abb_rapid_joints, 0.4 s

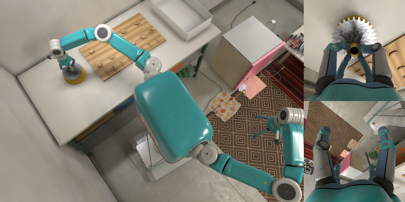R joints 113 84 -81 114 -60 98 145, 375 -305 282, 0 0 -100, 0 100 0, 126, tips 0 -73 123, 72 0 123, 0 72 123, -72 0 123. L joints 90 130 111 59 63 77 -63, -364 643 117, -1 2 -100, -22 98 2, 27, tips 0 19 121, 22 0 122, 0 -21 121, -21 0 121. Torso joints 385. Base. Camera -237 -268 1332, 17 33 -93, 87 -49 -1
T_ROB_R: MoveAbsJ [112.8,84.5,-80.9,113.8,-59.9,97.9,144.6], vmax, fine, tool0;
T_ROB_R: g_MoveTo 126.1;
T_ROB_R: Set_thumb [0.0,-72.6,123.2];
T_ROB_R: Set_index [72.4,0.0,123.3];
T_ROB_R: Set_middle [0.0,72.4,123.3];
T_ROB_R: Set_ring [-72.4,0.0,123.3];
T_ROB_L: MoveAbsJ [90.4,130.1,111.3,59.5,62.6,76.6,-63.0], vmax, fine, tool0;
T_ROB_L: g_MoveTo 27.0;
T_ROB_L: Set_thumb [0.0,19.3,120.9];
T_ROB_L: Set_index [21.6,0.0,121.5];
T_ROB_L: Set_middle [0.0,-21.2,121.3];
T_ROB_L: Set_ring [-21.4,0.0,121.1];
Set_torso [385.2];
Set_base [0.0,0.0,0.0];

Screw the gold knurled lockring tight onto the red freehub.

T_ROB_R: MoveAbsJ [112.9,84.4,-80.9,113.9,-59.8,97.9,144.8], vmax, fine, tool0;
T_ROB_R: Set_ring [-72.3,0.0,123.3];
T_ROB_L: MoveAbsJ [91.2,130.3,111.3,59.2,62.3,75.8,-62.4], vmax, fine, tool0;
T_ROB_L: g_MoveTo 42.7;
T_ROB_L: Set_thumb [0.0,30.3,122.9];
T_ROB_L: Set_index [29.6,0.0,123.0];
T_ROB_L: Set_middle [0.0,-29.7,122.7];
T_ROB_L: Set_ring [-29.9,0.0,122.6];
